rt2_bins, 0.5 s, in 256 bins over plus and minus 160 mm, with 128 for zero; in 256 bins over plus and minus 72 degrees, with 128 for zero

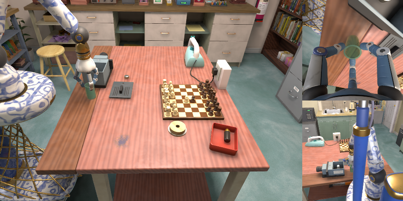R 380 125 73, -1 0 -100, 100 0 -1, 43, tips 0 -30 147, 25 15 147, -26 15 146. Base. Camera 696 -724 637, -1 79 -61, 100 2 2

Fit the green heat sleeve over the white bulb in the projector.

0 128 128 146 128 128 128 208 128 132 126 123 125 126 133 126 126 128 128 128
